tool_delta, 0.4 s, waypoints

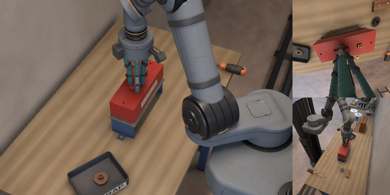R -27 903 878, 0 100 0, -8 0 100, 28. Base. Camera 1059, 0 74 67, 100 0 0

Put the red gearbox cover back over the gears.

R500500506500500500486 B500500500
